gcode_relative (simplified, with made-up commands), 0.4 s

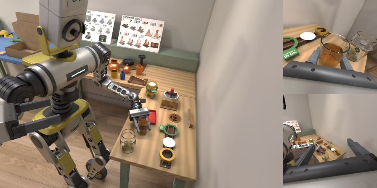R 258 -247 415, 44 89 -7, 88 -42 23, 110. L 374 162 45, 70 -63 -34, -67 -74 0, 56. Base. Camera 616 -461 735, -34 75 -57, 88 46 9

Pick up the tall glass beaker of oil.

T2 G91 G1 X2.2 Y-3.8 Z21.0 A0.8 B-0.6 C-0.3 S47.5
